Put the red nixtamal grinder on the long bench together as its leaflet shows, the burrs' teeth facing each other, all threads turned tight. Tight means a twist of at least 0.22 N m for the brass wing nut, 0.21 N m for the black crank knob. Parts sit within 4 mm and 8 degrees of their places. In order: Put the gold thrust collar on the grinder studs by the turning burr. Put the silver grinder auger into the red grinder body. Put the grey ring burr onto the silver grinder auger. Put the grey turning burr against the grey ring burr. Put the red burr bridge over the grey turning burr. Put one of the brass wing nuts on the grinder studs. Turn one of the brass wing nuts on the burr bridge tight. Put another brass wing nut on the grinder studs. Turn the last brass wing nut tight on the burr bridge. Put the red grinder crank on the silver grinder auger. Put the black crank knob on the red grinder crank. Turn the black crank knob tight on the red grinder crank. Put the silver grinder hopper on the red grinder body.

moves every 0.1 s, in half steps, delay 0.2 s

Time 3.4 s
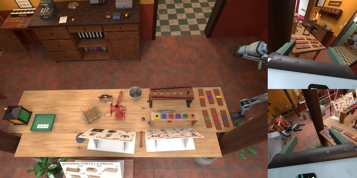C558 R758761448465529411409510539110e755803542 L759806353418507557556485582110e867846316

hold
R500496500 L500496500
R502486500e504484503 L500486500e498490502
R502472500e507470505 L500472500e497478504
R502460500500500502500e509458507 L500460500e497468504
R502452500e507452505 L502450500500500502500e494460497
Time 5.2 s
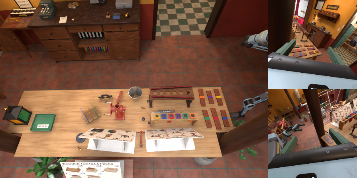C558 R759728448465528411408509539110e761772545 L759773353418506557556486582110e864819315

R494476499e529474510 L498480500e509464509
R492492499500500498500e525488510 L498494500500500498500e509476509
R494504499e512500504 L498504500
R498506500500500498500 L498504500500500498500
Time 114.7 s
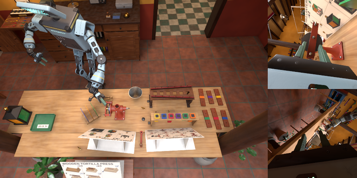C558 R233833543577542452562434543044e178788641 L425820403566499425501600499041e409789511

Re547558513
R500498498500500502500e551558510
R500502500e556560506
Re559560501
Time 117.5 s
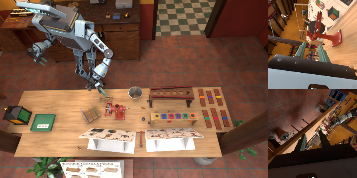C558 R233833543577542452562435543044e225829635 L422816431565499424501600499041e429781525

L529502573
L522500554
L515500537
L508500517
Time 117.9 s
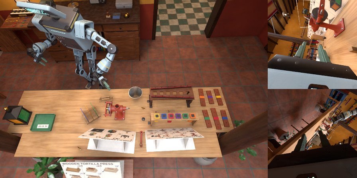C558 R233833543577542452562435543044e225829635 L429816448566498425502600499041e438773534

hold
hold
hold
L500500500 B500501501
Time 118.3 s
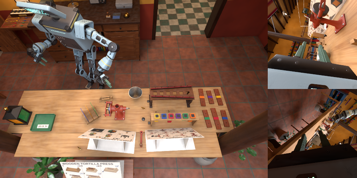C558 R233833543577542452562435543044e225829635 L431816453566498425502600499041e440770536

B501503503
B503506506
B504509509
B504511511
B505513513
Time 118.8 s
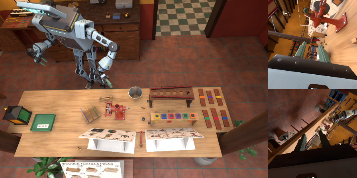C558 R234833541578542453562435544044e226829634 L433816454567498425502600499041e441770536

B506516515
B507519518
B508521520
B509523523
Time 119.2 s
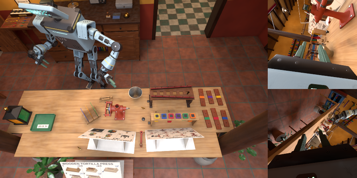C558 R241833534579542456560435546044e229829626 L443816454569498428502600499041e448770537

B509525525
B510527527
B511529528
B511531530
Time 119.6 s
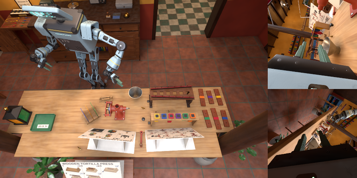C558 R254833523582542461557435550044e236829614 L461816457574498433502600499041e460770540

B512532532
B512534533
B513535534
B513537536
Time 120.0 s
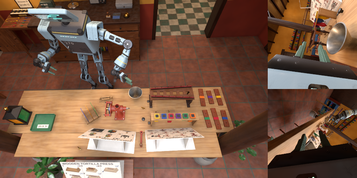C558 R273833509585542469552435555044e246829598 L484816462580498440502600499041e476770544

B514538537
B514539538
B514539539
B514540539
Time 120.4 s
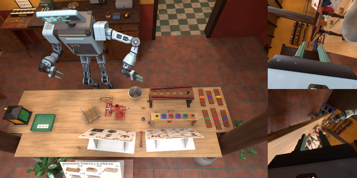C558 R296833495588542478546435560044e260829581 L512816471586498449502600499041e495770552

B515541539
B515541540
B515541541
B514541540
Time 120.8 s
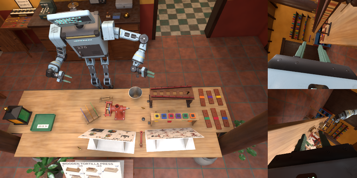C558 R323833483590542488539435565044e278829564 L540816484591498459502600500041e514770562

B514541540
B514540539
B515540539
B515539538
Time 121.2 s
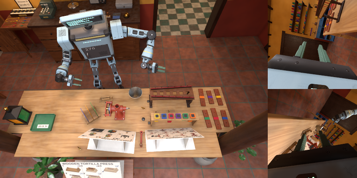C558 R353833474591542500530435569044e298829548 L568816501595498470502600500041e533770576

B514538538
B513537537
B513537535
B513535534
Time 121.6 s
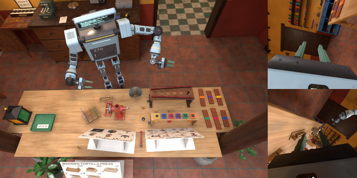C558 R382833468590542510522435572044e318829536 L592816519598498482502600500041e548770590

B512533533
B511532531
B511530529
B511528528
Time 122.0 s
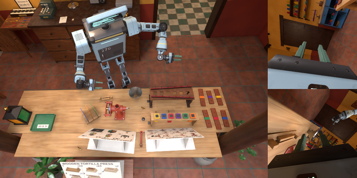C558 R408833466589542519515435574044e338829527 L612816539600498492502600501041e561770605

B510526526
B509524524
B508522522
B507520519
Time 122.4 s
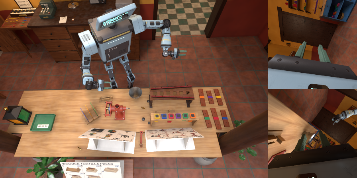C558 R430833466587542527508435575044e355829521 L627816556600498500502600501041e570770617

B507518517
B506515515
B505512513
B504510510
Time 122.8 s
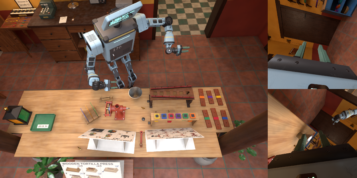C558 R445833468585542532504435576044e367829518 L636816569600498506502600501041e576770627

B503508507
B502505504
B501502502
hold
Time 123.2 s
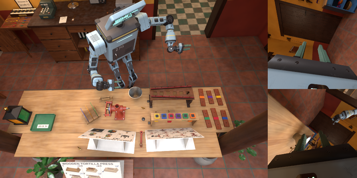C558 R453833469584542535501435576044e373829516 L641816576600498510502600501041e579770632

hold
hold
hold
R515492484493498503500
